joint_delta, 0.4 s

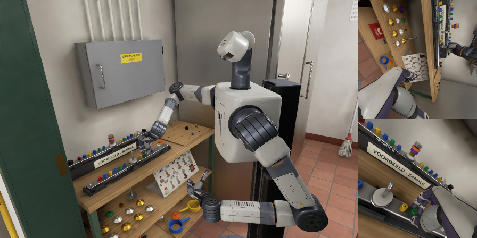R joints 85 57 -115 121 -146 91 -54, 486 -326 52, 8 -9 -99, 64 -76 12, 10, tips 17 34 124, 25 63 126, 6 57 125, -10 43 56, -22 42 51. L joints -36 7 -14 122 77 -64 45, 215 -46 53, -29 -92 26, -64 38 66, 96, tips 15 12 123, 21 -106 124, 4 -106 125, -13 -107 122, -28 -104 102. Torso joints 691. Base. Camera 329 808 662, -4 -94 -34, -100 6 -4

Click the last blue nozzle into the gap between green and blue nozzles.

R519538517537535548516522t499489500i499508499m500515500r500497505l500498504 L500500499500499500501500 B500500500
